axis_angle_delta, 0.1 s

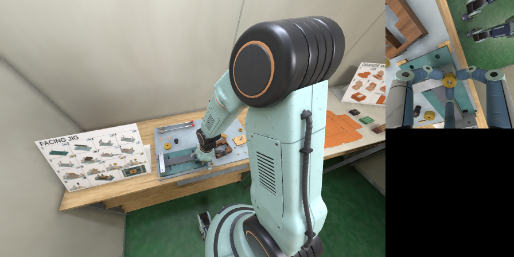R 312 64 69, 1 0 -100, -61 79 0, 29, tips 0 -23 133, 19 11 133, -19 11 132. Base. Camera 44 192 734, 59 -15 -79, -24 -97 0

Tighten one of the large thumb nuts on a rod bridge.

position: 0.0 0.0 0.0; gripper: 2.3; thumb: 0.0 0.5 0.0; index: -0.4 -0.3 0.0; middle: 0.4 -0.2 0.0
base: 0.0 0.0 0.0
